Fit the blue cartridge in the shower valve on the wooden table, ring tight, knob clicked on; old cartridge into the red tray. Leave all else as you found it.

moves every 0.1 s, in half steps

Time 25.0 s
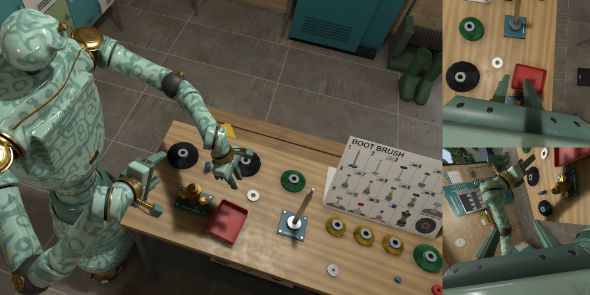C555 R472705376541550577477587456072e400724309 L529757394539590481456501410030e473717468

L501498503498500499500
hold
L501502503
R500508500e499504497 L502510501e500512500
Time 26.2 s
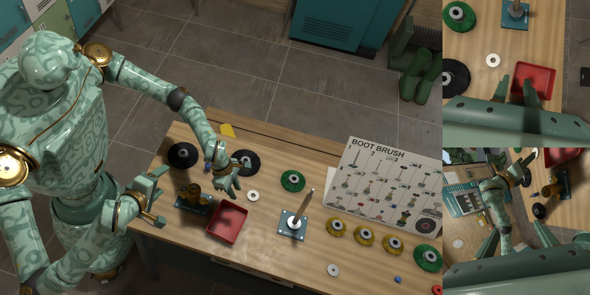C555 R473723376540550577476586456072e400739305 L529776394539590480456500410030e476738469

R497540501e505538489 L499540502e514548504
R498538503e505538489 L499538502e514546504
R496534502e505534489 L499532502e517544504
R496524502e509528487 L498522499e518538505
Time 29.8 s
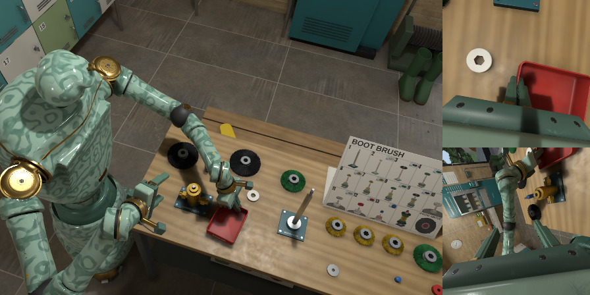C555 R472733377541550576476587456072e402748302 L534802392539590480455499410002e478755467

hold
hold
L497474501
L497450501
L496432502496500502500
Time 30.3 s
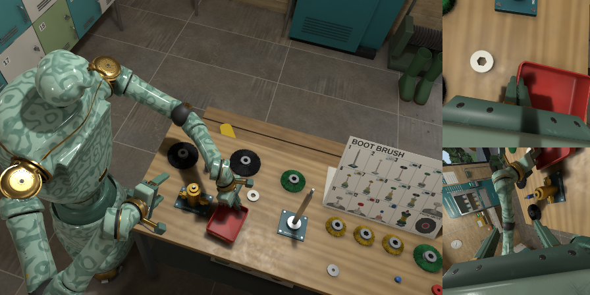C555 R472733377541550576476587456072e402748302 L534797392539590480455499410002e479754467

L492426502493500503500
L485418504491500506500
L481412507488500507500
L472414513484502509500
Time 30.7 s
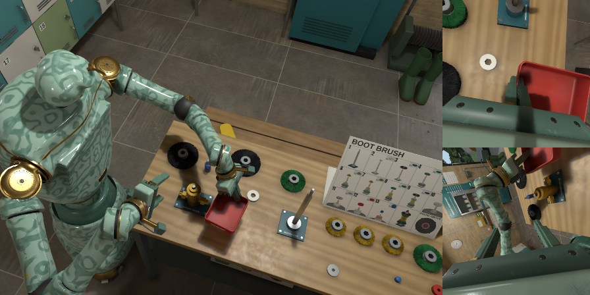C555 R472733377541550577477587456072e402748302 L532780393536590474455492411002e482749471

L463418519483502511500
L451434530481500511500
L442448541478500512500
L434466550478502512500
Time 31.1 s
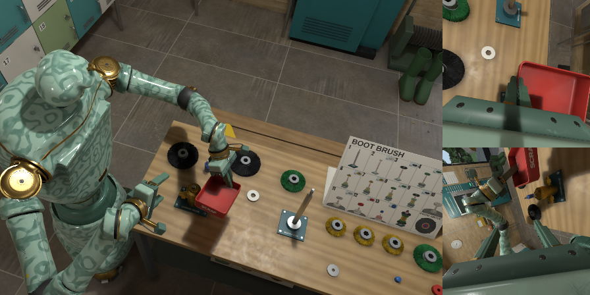C555 R472733376541550577477587456072e402748302 L522765399530587461456476413002e483747483

L429478553478502514500
L427486555478502514500
L427490555478502514500
L427492555480502513500
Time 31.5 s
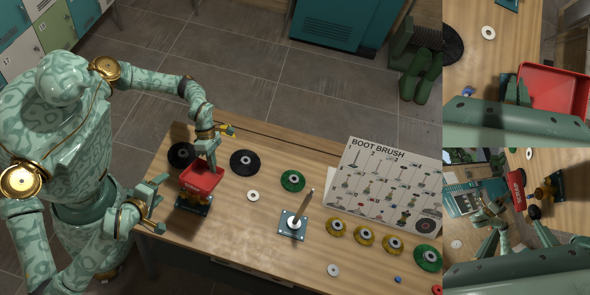C555 R472733377541550577477587456072e402748302 L507762411522582447458459419002e480752502

L432492551480502513500
L456494533
hold
L497500501499500502500
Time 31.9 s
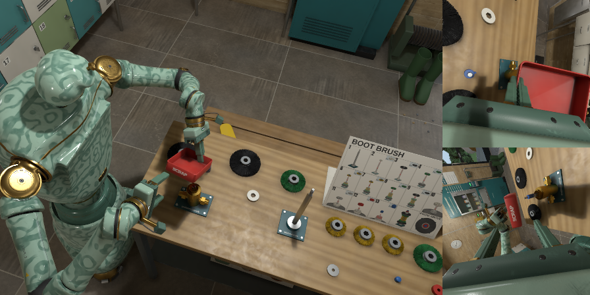C555 R472732377541550576477587456072e402748302 L498760418517578440459450424002e475753513

L498500499
hold
R501500506500500500490
R516512527
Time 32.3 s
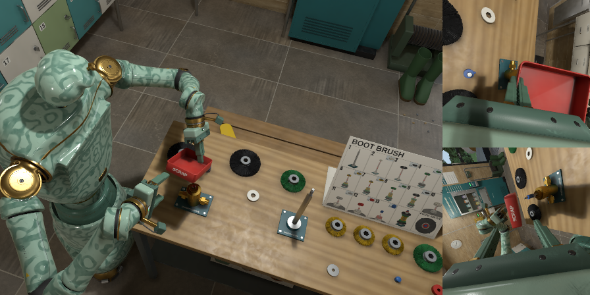C555 R472733377541550576476587456063e402748302 L498761418517578439460449424002e475754513

R532526553
R538530566
R536530562
R528526552
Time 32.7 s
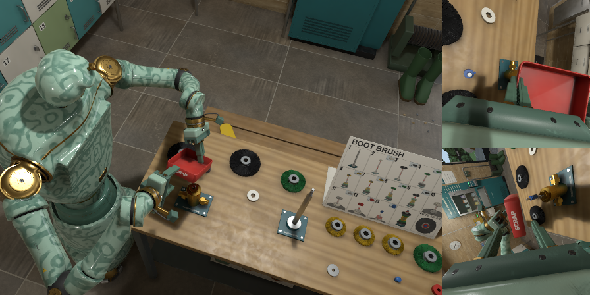C555 R480739389540550576476586455062e412753309 L498761418517578439460449424002e475754513

R520524542502500501500
R517522535
R516518530
R509510518
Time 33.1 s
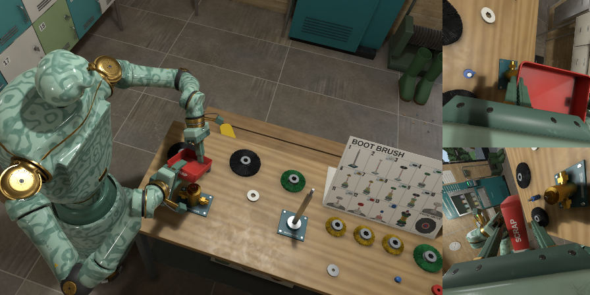C555 R484744397540550577476586456062e417756315 L498761418517578439460449424002e475754513

hold
hold
R497498501
R499500502
R501504506
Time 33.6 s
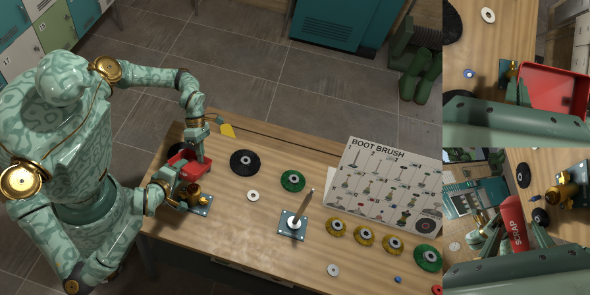C555 R485745398540550577476586456062e417757315 L498761418517578439460449424002e475754513

R502506508
R501504506
hold
hold
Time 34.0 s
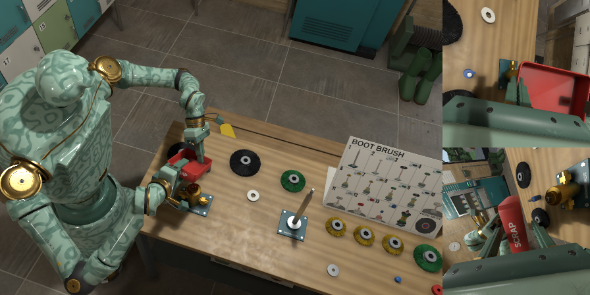C555 R485746399540550577476586456062e418757316 L498761418517578439460449424002e475754513

R498500499499500497460
R498500499499500497460
R499498502500500500460
R499498502500500500490
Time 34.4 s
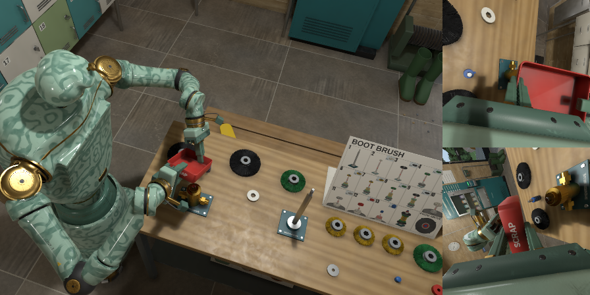C555 R485746399540550576477586455034e418757316 L498761418517578439460449424002e475754513

R499498502500500500490
R497500501502500501490
hold
hold
R499498502500500500500
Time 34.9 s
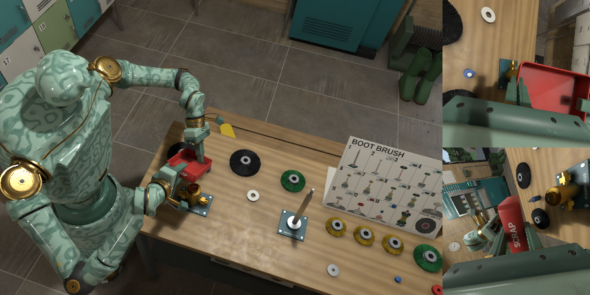C555 R485746399540550577477587456034e418758316 L498761418517578439460449424002e475754513

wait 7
R497498501
hold
hold
L500500500500500500524
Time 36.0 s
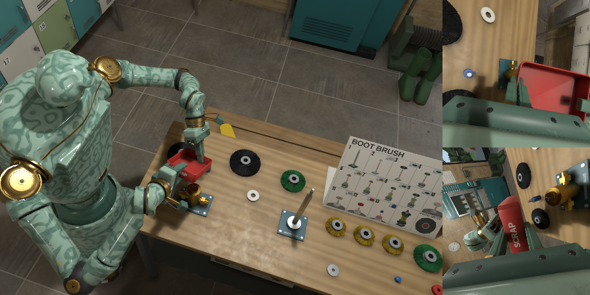C555 R485746399541550576477586455034e418757316 L497761418517578439459449424002e475754513

R499498502
hold
hold
L498494503
